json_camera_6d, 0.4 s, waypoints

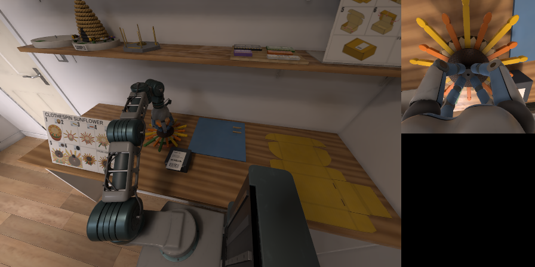R -222 -31 820, 0 72 69, 36 65 -67, 22, tips 0 -21 157, 22 0 157, 0 20 157, -20 0 157. Base. Head -78 44. Camera 668, 0 -72 -69
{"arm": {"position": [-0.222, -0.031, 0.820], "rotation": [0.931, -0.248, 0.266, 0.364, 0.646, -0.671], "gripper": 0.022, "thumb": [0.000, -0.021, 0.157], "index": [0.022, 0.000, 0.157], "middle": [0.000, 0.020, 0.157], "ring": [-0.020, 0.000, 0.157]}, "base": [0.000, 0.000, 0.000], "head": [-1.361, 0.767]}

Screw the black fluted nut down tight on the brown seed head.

{"arm": {"position": [-0.223, -0.031, 0.821], "rotation": [0.963, -0.186, 0.196, 0.270, 0.669, -0.692], "gripper": 0.007, "thumb": [0.000, -0.012, 0.153], "index": [0.005, 0.001, 0.149], "middle": [-0.002, 0.005, 0.149], "ring": [-0.006, 0.001, 0.150]}, "base": [0.000, 0.000, 0.000], "head": [-1.360, 0.767]}
